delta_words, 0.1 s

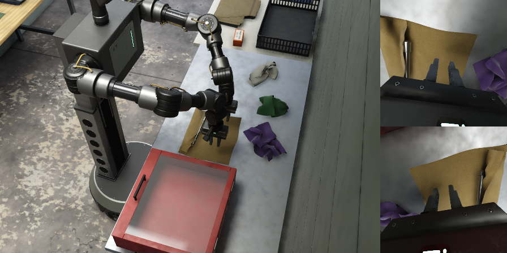R 79 1483 1126, 0 100 0, -95 0 30, 25. L 132 1484 1281, 0 100 0, 95 0 -31, 25. Base. Camera 1545, -2 77 64, 100 3 0

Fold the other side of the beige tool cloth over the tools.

R right 6 down 3 near 4 L right 6 down 2 near 1 B500500500
